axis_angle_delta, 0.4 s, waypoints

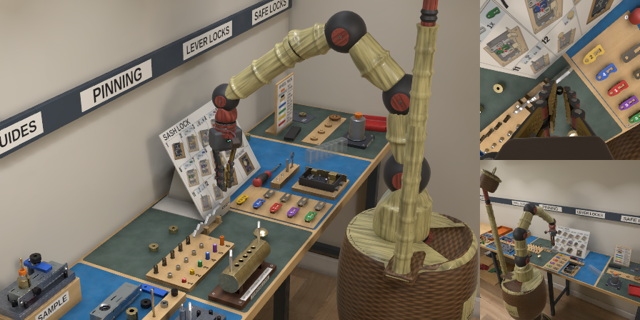R 576 60 122, 1 2 -100, -60 -80 -2, 12. Base. Camera -401 1773 1137, 43 -79 -43, -88 -47 0

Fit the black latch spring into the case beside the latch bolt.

position: -6.5 -13.5 -0.1; rotation: -0.29 0.08 -0.95 3.0; gripper: 0.9
base: 0.0 0.0 0.0
